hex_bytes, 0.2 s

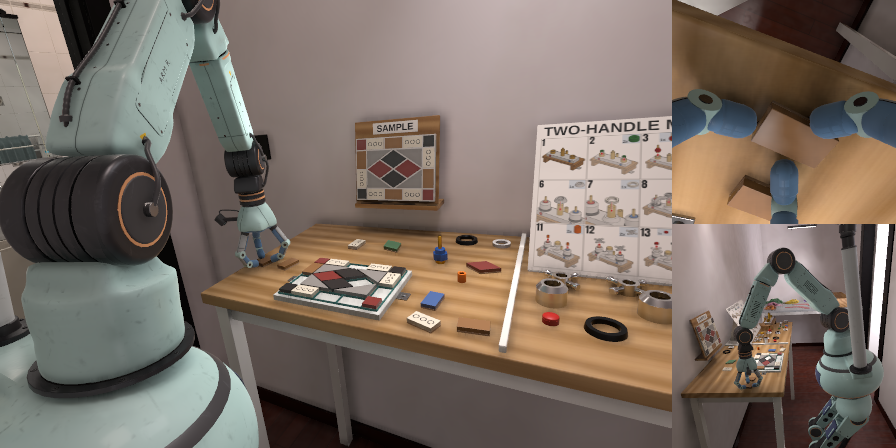R -216 342 835, 0 100 1, 62 -1 78, 36, tips 0 -26 133, 22 13 133, -22 13 133. Base. Camera 348, -3 30 95, 99 11 0

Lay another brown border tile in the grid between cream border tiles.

8027F480D800800800CF380082D8007C97E17FE8367DE7FE800800800
